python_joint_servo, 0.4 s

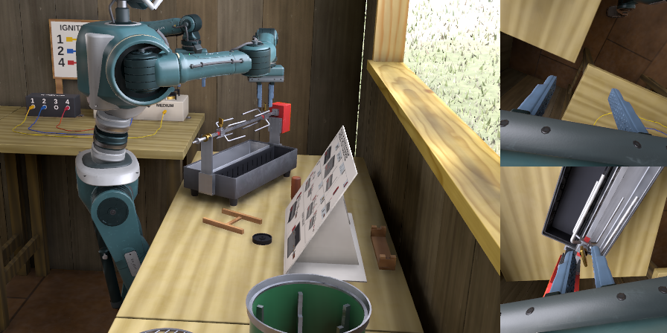R joints 93 -3 -86 66 -89 94 170, 484 82 247, 0 0 -100, -98 19 0, 23. L joints 130 92 -117 130 -82 101 119, 303 370 264, 0 0 -100, -99 17 0, 76. Torso joints 490. Base. Camera -183 -1883 705, 29 91 -31, 96 -30 2
right.servo_j([1.621, -0.057, -1.508, 1.148, -1.552, 1.640, 2.966])
right.gripper.move(0.023)
left.servo_j([2.272, 1.600, -2.044, 2.262, -1.438, 1.761, 2.082])
left.gripper.move(0.076)
torso.move(0.490)
base.move(0.000, 0.000, 0.000)

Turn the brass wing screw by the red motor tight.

right.gripper.move(0.041)
